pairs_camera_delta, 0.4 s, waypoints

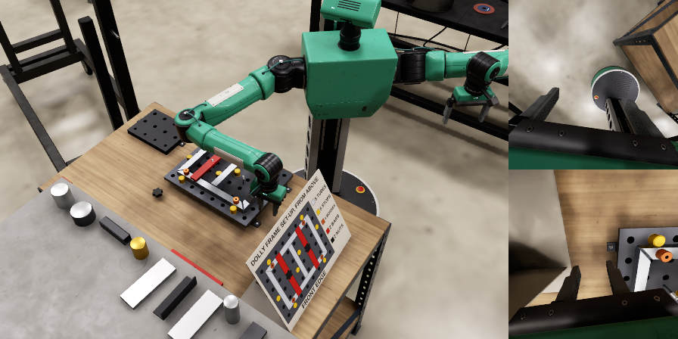R 47 135 1626, 2 68 73, -88 -33 34, 43. L 698 -169 1600, 2 68 73, -100 5 -2, 110. Base. Camera 1411, -3 -68 -74

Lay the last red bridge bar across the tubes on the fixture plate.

R: position x=-64 y=+31 z=-26 rotation rx=+0.9 ry=+17.2 rz=+18.7 grip=+9 | L: position x=-1 y=-1 z=+0 rotation rx=-0.1 ry=+0.1 rz=-0.1
